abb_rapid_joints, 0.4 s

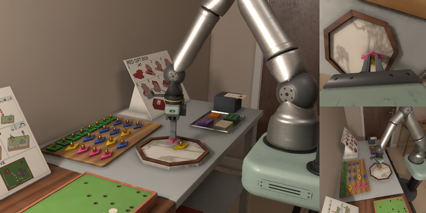R joints 22 32 22 124 -25 28 -2, 451 -25 58, 0 0 -100, 37 -93 0, 12. Torso joints 508. Camera -93 1085 526, 46 -84 -28, -88 -48 1
MoveAbsJ [22.2,31.7,22.1,124.5,-25.4,28.1,-2.1], vmax, fine, tool0;
g_MoveTo 11.8;
Set_torso [507.9];

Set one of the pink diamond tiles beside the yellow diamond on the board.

MoveAbsJ [20.2,34.4,19.7,124.5,-27.2,25.3,-0.4], vmax, fine, tool0;
g_MoveTo 0.0;
